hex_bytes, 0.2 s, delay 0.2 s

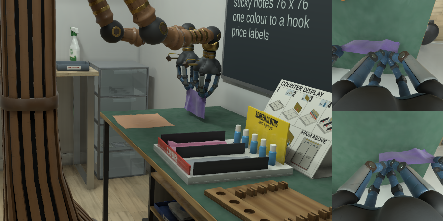R 196 403 2142, -6 99 16, 43 -12 90, 0, tips 0 -11 180, 11 -3 181, -1 7 182, -12 0 180. L 133 403 2314, 6 98 -16, -90 12 41, 0, tips 0 8 179, 11 0 181, -1 -11 182, -12 -3 179. Base. Camera 548, 1 23 97, 100 -4 0

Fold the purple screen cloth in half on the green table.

8138138078057FB800FFF8008008008008008008008008008008008007EC814803805805800FFF8008008008008008008008008008008008007FF7487FF
